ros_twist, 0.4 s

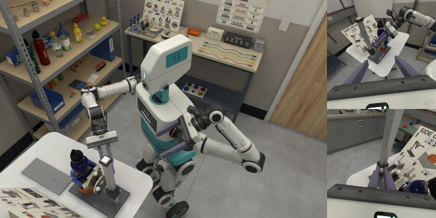R 444 217 184, 15 77 -62, 98 -19 0, 17. L 218 264 286, 77 -27 -57, -34 -94 -1, 100. Base. Camera 561 775 1134, -39 -58 -72, -85 52 4

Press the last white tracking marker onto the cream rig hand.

right_twist: {linear: {x: 0.001, y: -0.001, z: -0.016}, angular: {x: 0.00, y: 0.00, z: 0.00}}
right_gripper: {position: 0.000}
left_twist: {linear: {x: 0.000, y: 0.000, z: 0.000}, angular: {x: 0.00, y: 0.00, z: 0.00}}
left_gripper: {position: 0.100}
cmd_vel: {linear: {x: 0.000, y: 0.000}, angular: {z: 0.000}}
